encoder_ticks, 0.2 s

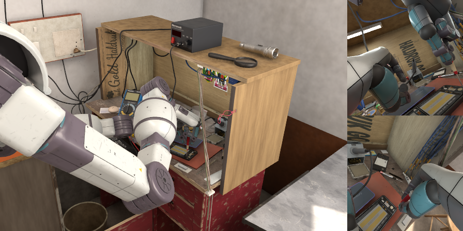R joints 55 10 -51 88 -5 -110 96, 735 -19 857, 8 0 -100, 56 -83 4, 0, tips 23 44 153, 24 70 155, 9 56 79. L joints 27 21 -26 90 -24 -8 55, 791 98 827, 69 -31 -65, -65 11 -75, 0, tips 24 -45 133, 27 -72 136, 9 -54 92. Torso joints 527. Base. Camera -74 -854 1592, 58 66 -47, 76 -65 3
2670,2160,1465,3053,1992,793,3143,0,23,44,153,24,70,155,9,56,79,2361,2289,1747,3074,1776,1954,2679,0,24,-45,133,27,-72,136,9,-54,92,527,0,0,2048

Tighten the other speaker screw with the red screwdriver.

2674,2242,1431,3130,2069,929,2997,0,24,58,148,26,56,150,9,56,79,2361,2289,1746,3076,1775,1952,2678,0,24,-45,133,27,-72,136,9,-54,93,527,0,0,2048
